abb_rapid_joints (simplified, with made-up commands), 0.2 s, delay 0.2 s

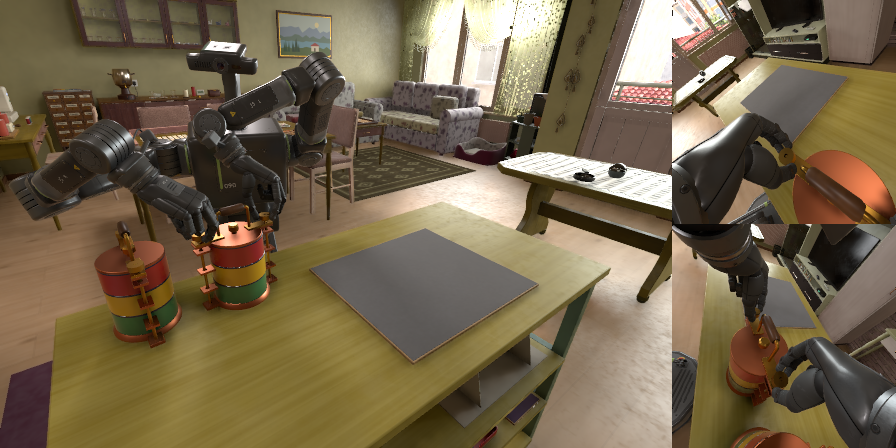R joints 99 42 -62 89 110 -84 -13, 510 -129 186, -19 8 -98, 37 93 0, 22, tips 14 29 125, 24 66 126, 7 65 126, -10 40 66, -21 39 59. L joints 146 0 -113 96 114 -101 164, 449 17 185, 21 -3 -98, -17 -99 0, 22, tips 15 -28 125, 24 -64 126, 6 -65 126, -10 -40 66, -22 -40 59. Torso joints 169. Base. Camera 1186 -70 508, -85 30 -43, 33 94 1
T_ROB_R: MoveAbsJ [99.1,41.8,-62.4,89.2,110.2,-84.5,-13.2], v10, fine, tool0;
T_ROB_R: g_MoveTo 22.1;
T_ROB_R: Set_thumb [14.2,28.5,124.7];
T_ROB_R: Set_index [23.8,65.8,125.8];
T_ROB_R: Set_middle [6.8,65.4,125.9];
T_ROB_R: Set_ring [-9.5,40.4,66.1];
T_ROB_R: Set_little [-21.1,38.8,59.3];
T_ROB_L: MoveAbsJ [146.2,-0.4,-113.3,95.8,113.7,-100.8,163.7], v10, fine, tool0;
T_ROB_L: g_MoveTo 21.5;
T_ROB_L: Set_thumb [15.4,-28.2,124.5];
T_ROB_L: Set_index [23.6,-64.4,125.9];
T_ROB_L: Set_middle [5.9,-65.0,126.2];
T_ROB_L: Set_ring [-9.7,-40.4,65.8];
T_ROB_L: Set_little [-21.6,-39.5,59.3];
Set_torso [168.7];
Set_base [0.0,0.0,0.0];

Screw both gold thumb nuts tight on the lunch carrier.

T_ROB_R: MoveAbsJ [104.1,49.3,-68.2,111.1,83.6,-77.6,46.8], v500, fine, tool0;
T_ROB_R: g_MoveTo 3.6;
T_ROB_R: Set_thumb [17.8,52.8,115.6];
T_ROB_R: Set_index [21.7,53.8,121.7];
T_ROB_R: Set_middle [5.5,52.9,119.7];
T_ROB_R: Set_ring [-9.5,40.4,63.1];
T_ROB_R: Set_little [-20.6,38.8,56.7];
T_ROB_L: MoveAbsJ [144.7,17.0,-107.0,116.3,90.7,-83.6,130.7], v500, fine, tool0;
T_ROB_L: g_MoveTo 4.1;
T_ROB_L: Set_thumb [16.4,-48.4,117.6];
T_ROB_L: Set_index [22.4,-54.7,122.5];
T_ROB_L: Set_middle [5.9,-53.5,121.2];
T_ROB_L: Set_ring [-9.7,-40.4,62.0];
T_ROB_L: Set_little [-20.6,-39.5,56.2];
